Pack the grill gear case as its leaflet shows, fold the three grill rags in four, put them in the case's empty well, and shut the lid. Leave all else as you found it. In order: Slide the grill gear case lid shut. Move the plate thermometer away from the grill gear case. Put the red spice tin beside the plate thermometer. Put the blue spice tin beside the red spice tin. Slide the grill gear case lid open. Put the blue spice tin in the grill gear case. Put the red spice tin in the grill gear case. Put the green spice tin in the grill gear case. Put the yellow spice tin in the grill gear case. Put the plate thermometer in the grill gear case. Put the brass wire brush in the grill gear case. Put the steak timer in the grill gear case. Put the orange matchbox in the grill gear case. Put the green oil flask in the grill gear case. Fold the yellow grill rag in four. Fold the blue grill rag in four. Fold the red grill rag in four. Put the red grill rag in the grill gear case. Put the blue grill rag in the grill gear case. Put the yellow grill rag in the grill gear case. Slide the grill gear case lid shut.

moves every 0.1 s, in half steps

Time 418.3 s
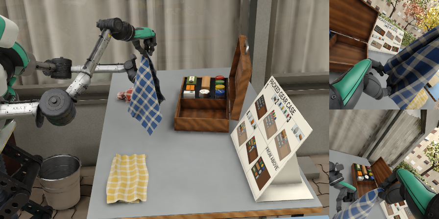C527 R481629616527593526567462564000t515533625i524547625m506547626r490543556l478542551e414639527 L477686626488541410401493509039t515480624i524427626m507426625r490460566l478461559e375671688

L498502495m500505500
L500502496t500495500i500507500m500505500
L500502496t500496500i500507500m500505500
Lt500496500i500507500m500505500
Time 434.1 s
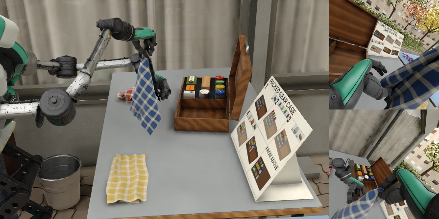C527 R481629616527593526567462564000t516533625i524547625m506547626r490543556l478542551e414639527 L485678627488541410401493509041t515481624i524425626m507425625r490460566l479461559e383667683

L499504497t500496500i500506500m500505500
L499502497t500496500i500506500m500505500
Lt500496500i500506500m500505500
L499500497t500496500i500506500m500505500
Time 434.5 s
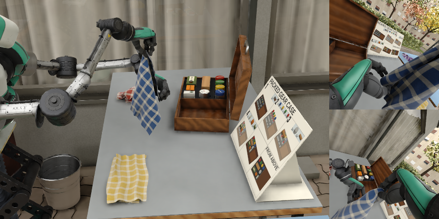C527 R481629616527593526567462564000t516533625i524547625m506547626r490543556l478542551e414639527 L485678626488541410401493509031t515476624i524432626m507431625r490460566l479461559e383668683

Lt500496500i500506500m500505500
Lt500495500i500506500m500505500
Lt500495500i500506500m500505500
Lt500495500i500506500m500505500
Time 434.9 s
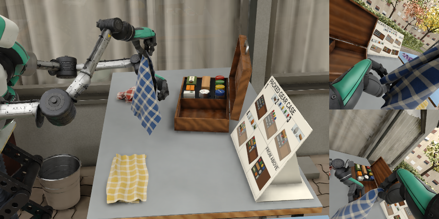C527 R481629616527593526567462564000t516533625i524547625m506547626r490543556l478542551e414639527 L485679626488541410401493509019t515471625i524439626m507437626r490460566l479461559e383668683

Lt500495500i500506500m500506500
Lt500495500i500506500m500506500
Lt500495500i500506500m500506500
Lt500495500i500507500m500506500
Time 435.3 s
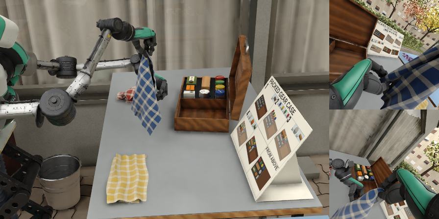C527 R481629616527593526567462564000t516533625i524547625m506547626r490543556l478542551e414639527 L485679626488541410401493509006t515465625i524446626m507444626r490460566l479461559e383668683

Lt500495500i499507499m500506500
Lt500495500i499506499m500506500
Lt500494499m500506499
Lt500494499m499506499
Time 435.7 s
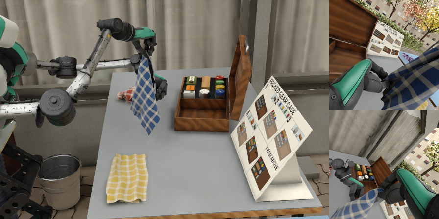C527 R481629616527593526567462564000t516533625i524547625m506547626r490543556l478542551e414639527 L485679626488541410401493509000t515464625i524450626m507448627r490460566l479461559e383668683

Lt501491497i499505498m499505497r500500499
Lt501485495i498508497m499507496r500500497l500500498
Lt502480493i497510496m499509495
Lr500500497l501500497
Lr500500497
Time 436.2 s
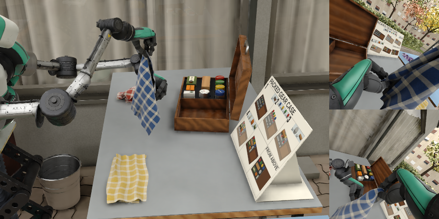C527 R481629616527593526567462564000t516533625i524547625m506547626r490543556l478542551e414639527 L485679626488541410401493509000t515464625i525450626m507450626r490460563l479461557e383668683

Ll501499498
Lr500500497l500500498
Lr500500497l500500498
Ll500500498
Lr500499497l500499498
Ll500499498
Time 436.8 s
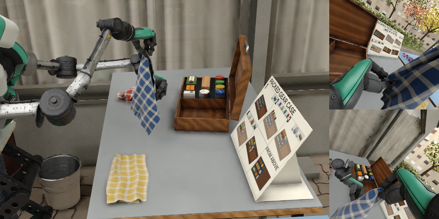C527 R481629616527593526567462564000t516533625i524547625m506547626r490543556l478542551e414639527 L485679626488541410401493509000t515464625i525450626m507450626r490460558l479460553e383668683

hold
Lr499499499l500499499
Ll500499499
Lr499499499
Lr500499499
R499502497 L499500504503500499500r500498499
R499504497499502502500 L497502509505498498500
R500508496499506502500 L494502515507498498500
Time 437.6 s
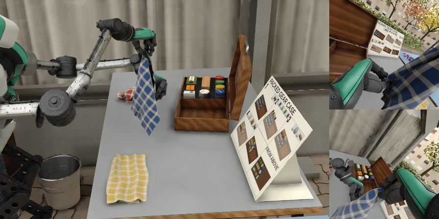C527 R481630615527593526568463564000t516533625i524547625m506547626r490543556l478542551e414640527 L485679627489543410401493509000t515464625i525450626m507450626r490457556l478458551e382667684

R498510495501508503500 L495504519511498498500
R498514493501510503500e500502487 L494502523514498497500t501482494
R498514493500510504500 L493502525514496497500
R496514492500510504500 L492500529516496497500
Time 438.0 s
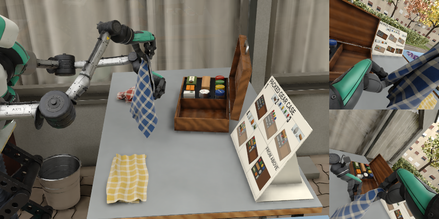C527 R480632614527593525572464559000t515533625i524547625m506547626r490543556l478542551e414640525 L484680632492551414400494506000t514462625i525451625m506451625r490457556l478458551e380666687

R496518492502512505500 L491500531518496496500
R497520490502514505500 L490496533519496494500
R498522489502514507500 L489496534521496495500
R498522489500514506500 L489492534521496495500
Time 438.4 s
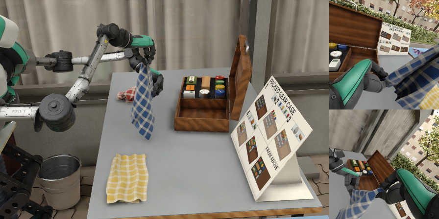C527 R480637612525594524579466551000t515533625i524547625m506547626r490543556l478542551e414643524 L482680639496562422400497502000t514461625i525451625m506451625r490457556l478458551e377663691

R498524489500516506500 L489488534521496495500
R496522488502516507500 L490486533524496494500
R496524488502516507500 L489484530525496494500
R496524488502516507500 L490480528525494494500e484470520
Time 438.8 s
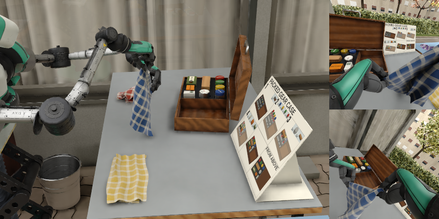C527 R479642610523595522586469542000t515533625i524547625m506547626r490543556l478542551e414645523 L480678646501574433400501499000t514461625i525451625m506451625r490457556l478458551e373659695

R496526488502516507500 L490476528523494496500
R498524489502518507500 L489474524524494494500
R498524489502518507500 L489474519525496494500
R496524488502516507500 L490472516525496494500
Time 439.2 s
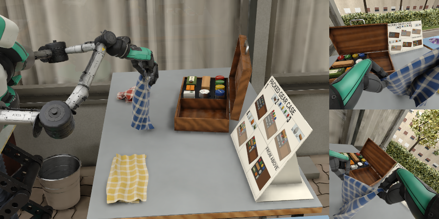C527 R479647607521596520591473530000t515533625i524547625m506547626r490543556l478542551e414648522 L478674651507584447400505495000t514461625i525451625m506451625r490457556l478458551e370653698

R497526486500516506500 L491468514523494496500
R498524489500516506500 L490468509521494495500
R497522490502516507500 L491468507521496495500
R497522490502514505500 L492470505521496495500
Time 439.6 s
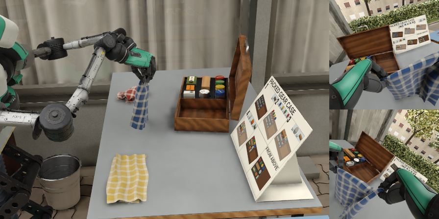C527 R478652605519596519595477519000t515534625i524547625m506547626r490543556l478542551e413650522 L477668654512591461401510493000t514461625i525451625m506451625r490457556l478458551e369650699

R498522489500514504500 L493470502521496495500
R498518489500512504500 L494472498520496497500
R497516490500512504500 L495474496518496498500
R498516493500510504500 L494476493516496497500
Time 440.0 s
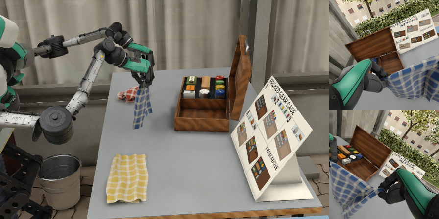C527 R477656603518597518597480510000t516534625i524547625m506547626r490543556l478542551e413652521 L476662655516595474401514491000t514461625i525451625m506451625r490457556l478458551e370648699

R498514493500510504500 L494478493514498497500
R498512495500508504500 L496480494512498496500
R498510495501506503500 L498484495510498497500
R499506497501504503500 L498490495
